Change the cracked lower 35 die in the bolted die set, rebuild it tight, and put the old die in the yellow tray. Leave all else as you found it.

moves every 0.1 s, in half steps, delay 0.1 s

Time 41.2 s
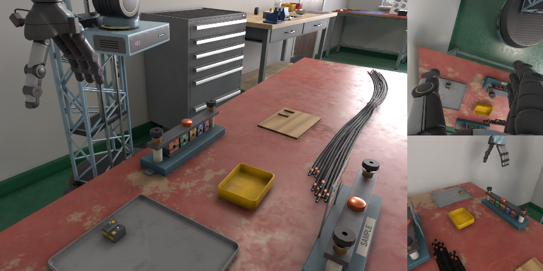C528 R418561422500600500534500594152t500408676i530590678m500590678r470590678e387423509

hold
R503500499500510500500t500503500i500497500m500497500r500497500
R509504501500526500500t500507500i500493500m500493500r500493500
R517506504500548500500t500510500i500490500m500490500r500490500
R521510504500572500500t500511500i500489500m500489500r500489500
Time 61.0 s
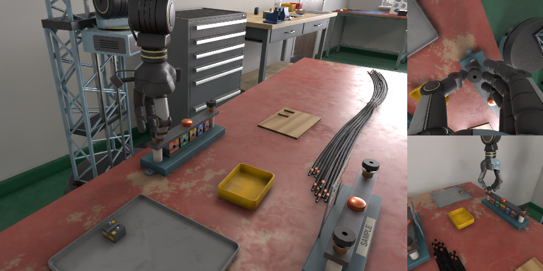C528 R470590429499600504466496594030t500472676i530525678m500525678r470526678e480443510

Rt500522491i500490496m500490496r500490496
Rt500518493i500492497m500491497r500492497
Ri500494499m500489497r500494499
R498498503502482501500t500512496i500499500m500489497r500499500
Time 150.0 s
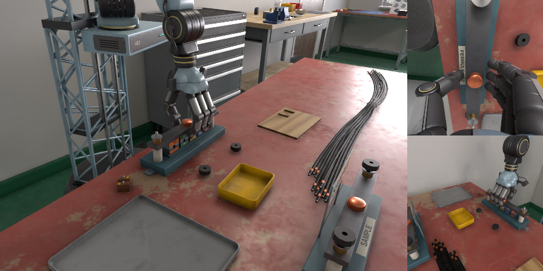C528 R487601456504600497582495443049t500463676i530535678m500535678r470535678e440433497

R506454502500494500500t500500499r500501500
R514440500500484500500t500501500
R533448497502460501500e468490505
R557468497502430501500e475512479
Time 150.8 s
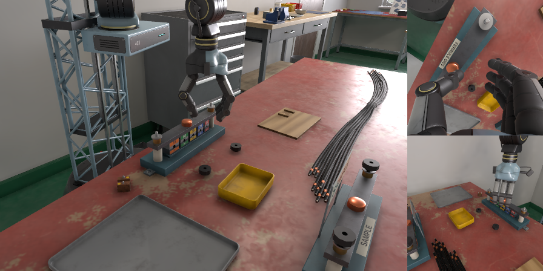C528 R504590456503600501599497511050t500463676i530536678m500536678r470536678e434435492

R580562498500402500500
R568570499498418499500
R546560499498444499500
R523542501498472499500
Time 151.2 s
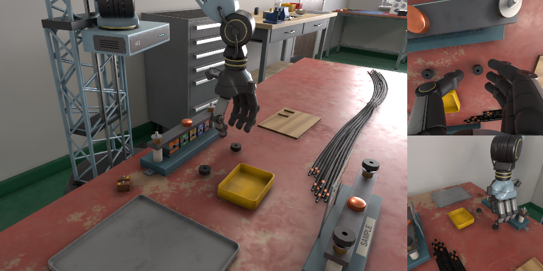C528 R522603455501600502565497576050t500462676i530536678m500536678r470536678e441454477

R509522501499490497500
R502508501
hold
hold
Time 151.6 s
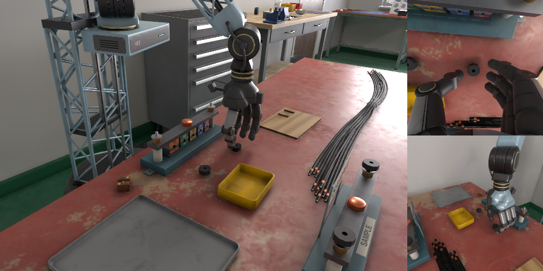C528 R525609455502600502555497584050t500462676i530536678m500536678r470536678e444459474

hold
hold
R497512498
R494522498t500502500i500498500m500498500r500499500
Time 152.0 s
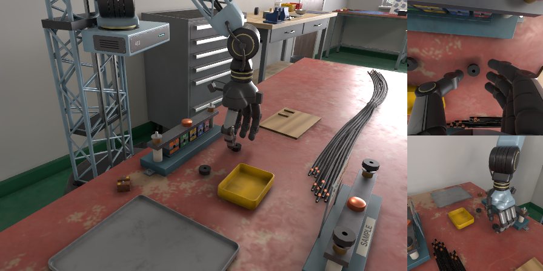C528 R525609455502600502555497584050t500462676i530536678m500536678r470536678e444459474

R497528498t500505500i500494500m500494500r500495500
R500526500t500509500i500491500m500491500r500492500
R502516501499500502500t500511500i500489500m500489500r500489500
Rt500512500i500489500m500489500r500489500
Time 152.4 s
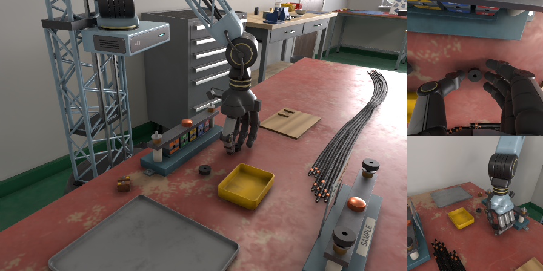C528 R525615455502600502555497583039t500467676i530529678m500530678r470530678e446462473

Rt500505500i500494500m500494500r500496500
Rt500499500i500496500m500499500r500496501
R499498502t500507498i500497499m500494498r500498500
R499486502t500518493i500492497m500489496r500492497
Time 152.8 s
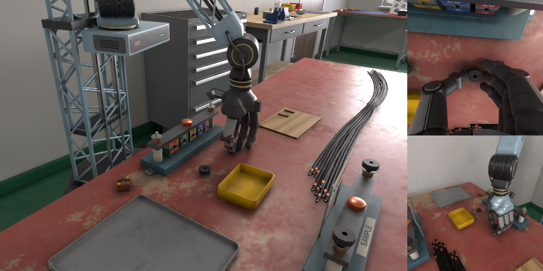C528 R525615455501600502555498583030t500472676i530521678m500525679r470523678e447462473

R498466503500496500500t500528488i500488495m500484494r500488495
R493436510500486500500t500523490r500491496e465466513
R489412524500470500500t500518493i500494498m500479493
R477402547500442500500t500511496i500499500m500476493r500499500
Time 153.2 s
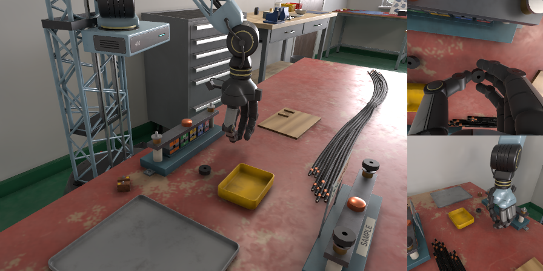C528 R524605456501600502548498587026t500482673i530510674m500531680r470512674e443458475

R469404566502418501500t500509497i500501501m500478494r500501501
R461422577502402501500t500508498i500502501e428458520
R459442581502396501500t500507498i500503501m500481495r500502501e432472513
R460466579502400501500t500507498i500503501m500483495r500502501e443486506
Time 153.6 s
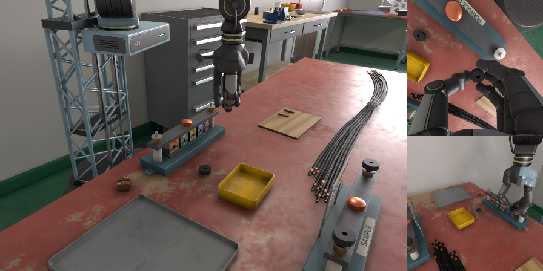C528 R516586471500600502487498599026t500480674i530511675m500530679r470513675e429446481

R465484575502408501500t500506498i500503501m500484496r500503501e456496498
R474502555502432501500t500505498r500503501e474506492
R484514532502460501500i500502501e490512489
R495514516502482501500t500505499m500483495r500502501
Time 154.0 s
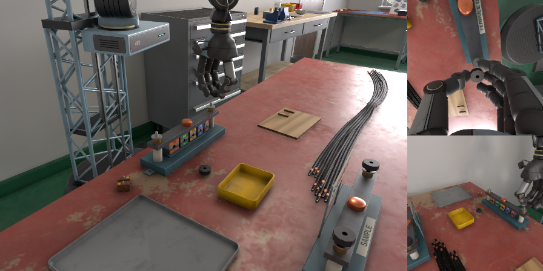C528 R509584484498600501434498575027t500478675i530514675m500528679r470516676e420443482

Rt500507498m500483495r500500501
Rt500508498
Rr500499500
Rm500487496
Rt500507498r500501500
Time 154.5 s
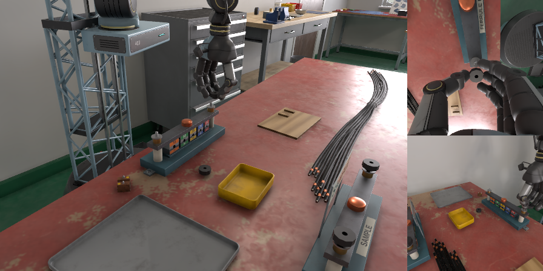C528 R509585486498600502430498572027t500477676i530515676m500527679r470516677e419445481

Rm500488497
Rt500506498i500501501
Rr500501500
Rm500487496
Rt500505498i500501500r500501500
R492502495500498500500
R484504485500494500500
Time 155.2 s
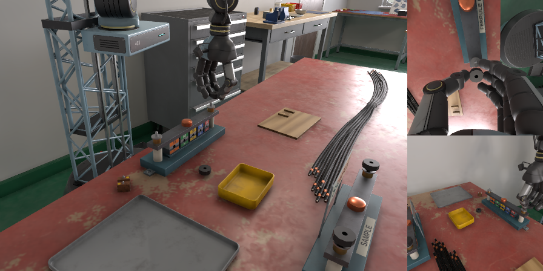C528 R509585486498600502430497572027t500476676i530516677m500527679r470518677e419445481

R482504484t500508498i500499500m500487496r500499500
R487506487500498500500t500510497m500486496
R494512494500498500500i500498500r500498500
R498516499
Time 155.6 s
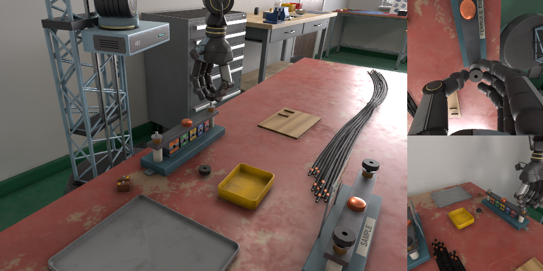C528 R506586483498600502428497570027t500476676i530516677m500526679r470517677e416445480

R500518500m500488497
R502514501t500508498i500501500r500501500
R500508500t500507498
Rt500506498i500502500m500489497r500502500
